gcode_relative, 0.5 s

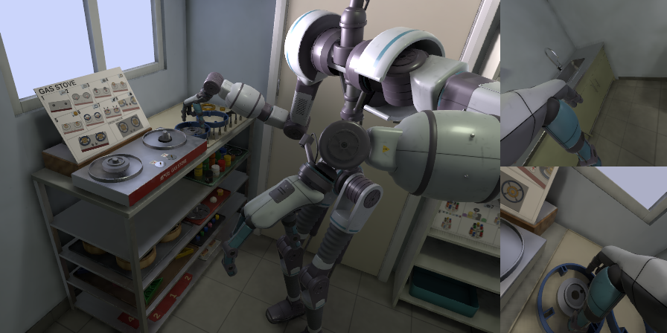R 321 -725 71, 0 0 -100, 49 -87 0, 72, tips 21 -5 153, 21 121 154, 9 54 93. L 520 422 292, 0 0 -100, -100 0 0, 119, tips 22 14 152, 30 -130 154, 6 -130 154. Base. Camera 776 829 755, -40 -77 -50, -90 42 7

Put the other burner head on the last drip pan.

T1 G91 G1 X2.4 Y-1.8 Z-26.9 A-0.4 B-0.2 C0.0 S72.2
